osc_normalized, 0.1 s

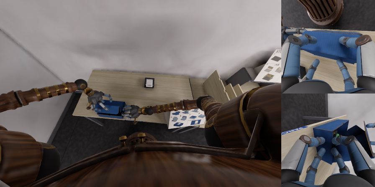R 427 105 80, 23 83 -51, 78 15 61, 35, tips 0 -28 179, 28 1 179, 0 27 179, -27 0 179. L 477 264 207, -20 -30 -93, -54 83 -14, 100, tips 0 60 179, 59 0 178, 0 -59 178, -60 0 179. Base. Camera 99 -9 1011, 49 -7 -87, -15 -99 0

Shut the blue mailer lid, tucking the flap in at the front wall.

[0.000, 0.000, 0.000, 0.000, 0.000, 0.000, 0.66, 0.000, 0.000, 0.000, -0.004, -0.007, -0.007, 0.000, 0.000, 0.000, 0.000, 0.000, 0.000, 0.001, -0.002, 0.000, 0.000, 0.000, 0.000, -0.02, 0.000, 0.000, 0.000, 0.000, 0.000, 0.000, 0.000, 0.000, 0.000, 0.000, 0.000, 0.000, 0.000, 0.000, 0.000]
